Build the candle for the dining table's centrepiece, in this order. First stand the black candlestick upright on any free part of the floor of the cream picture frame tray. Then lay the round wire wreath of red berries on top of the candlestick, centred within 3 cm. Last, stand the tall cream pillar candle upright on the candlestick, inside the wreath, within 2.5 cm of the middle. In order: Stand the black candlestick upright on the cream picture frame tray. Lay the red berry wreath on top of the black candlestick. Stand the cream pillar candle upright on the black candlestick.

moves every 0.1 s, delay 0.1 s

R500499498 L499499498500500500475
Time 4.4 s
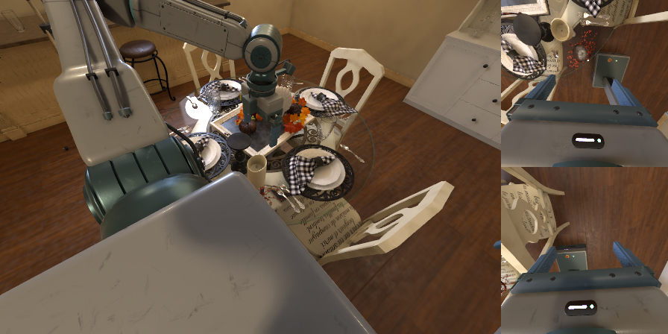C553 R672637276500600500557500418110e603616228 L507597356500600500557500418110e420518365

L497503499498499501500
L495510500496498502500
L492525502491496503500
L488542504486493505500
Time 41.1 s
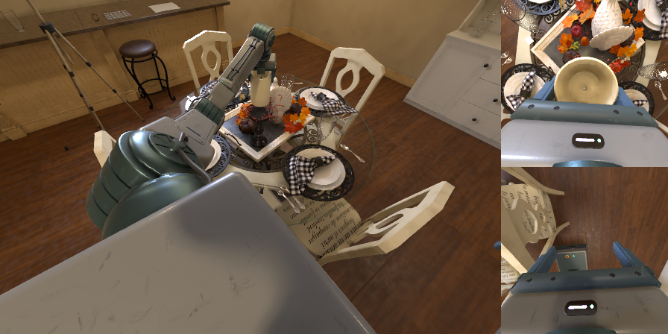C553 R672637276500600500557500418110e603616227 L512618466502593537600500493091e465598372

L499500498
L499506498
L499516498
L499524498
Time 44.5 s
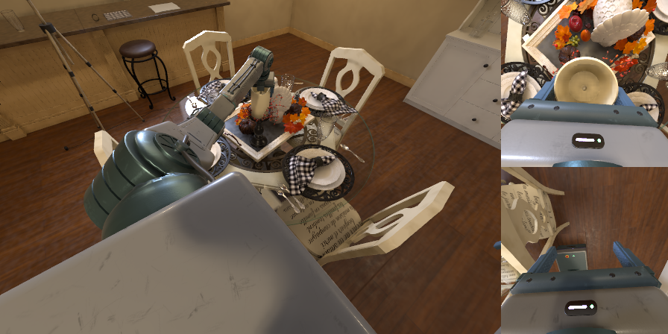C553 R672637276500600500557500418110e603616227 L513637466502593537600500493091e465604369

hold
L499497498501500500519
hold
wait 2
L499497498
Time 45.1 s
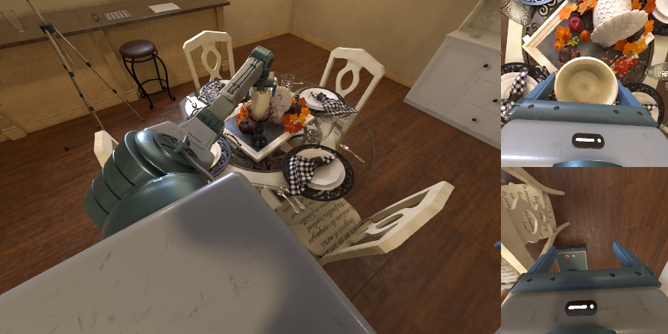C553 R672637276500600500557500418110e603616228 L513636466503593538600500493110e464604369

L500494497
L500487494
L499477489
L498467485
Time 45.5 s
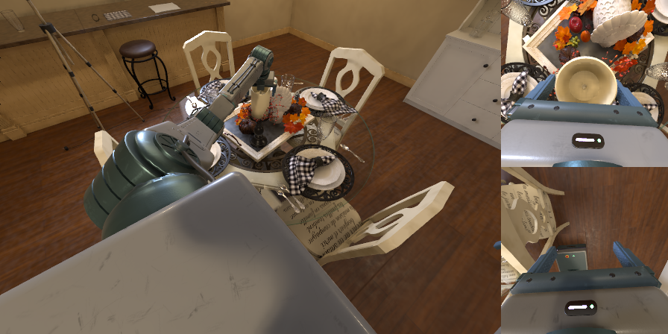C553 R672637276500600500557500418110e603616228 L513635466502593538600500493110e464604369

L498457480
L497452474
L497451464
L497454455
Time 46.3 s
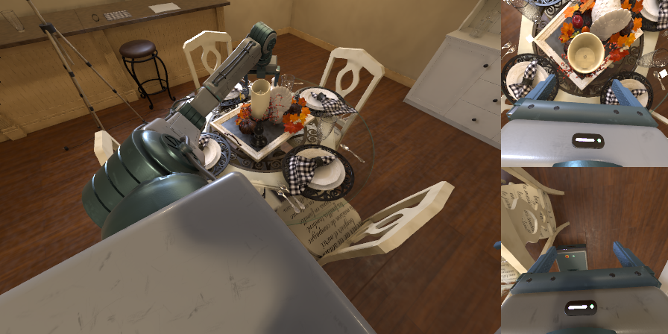C553 R672637276500600500557500418110e603616228 L512612446502592538600500493110e449599370

L498496477
L499498488
hold
hold
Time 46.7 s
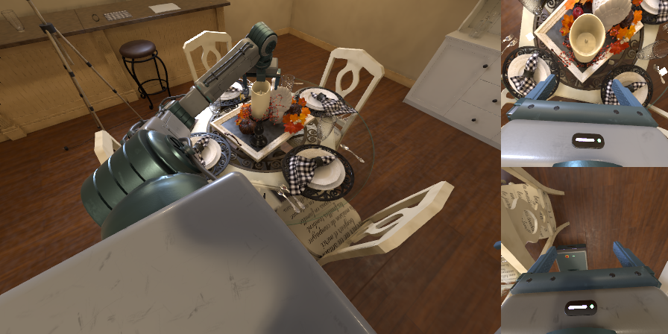C553 R672637276500600500557500418110e603616228 L511610438502592538600500493110e442597369

L499498497
hold
hold
hold
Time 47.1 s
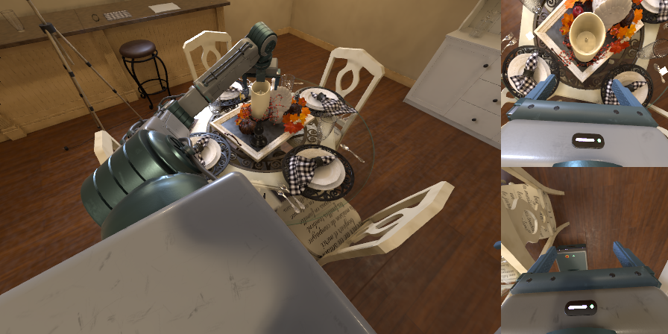C553 R672637276500600500557500418110e603616228 L511610437502593537600500493110e442597369

hold
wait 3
L500499499
hold
hold
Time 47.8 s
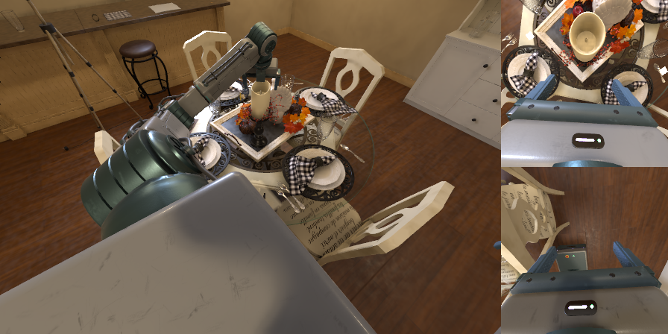C553 R672637276500600500557500418110e603616228 L511610437502593537600500493110e442597369

hold
hold
hold
hold
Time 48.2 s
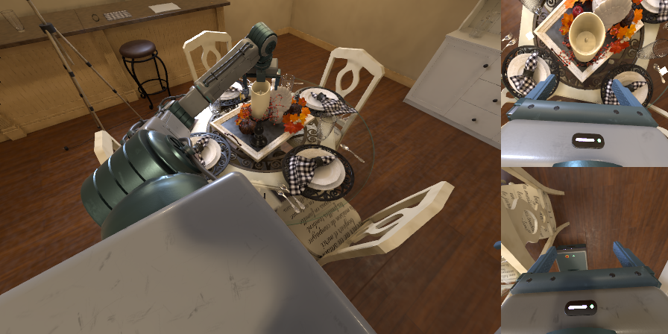C553 R672637276500600500557500418110e603616228 L511610437502593537600500493110e442597369

hold
hold
hold
hold
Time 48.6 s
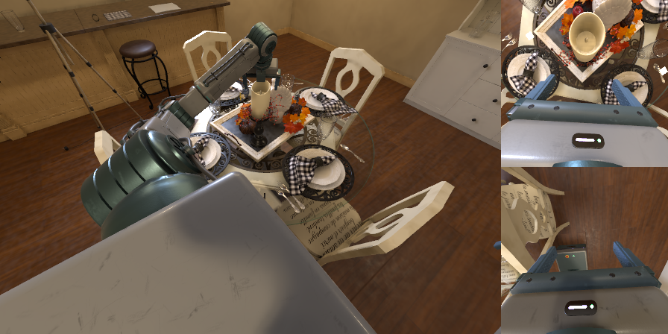C553 R672637276500600500557500418110e603616228 L511610437502593537600500493110e442597369

hold
hold
hold
hold
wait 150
done
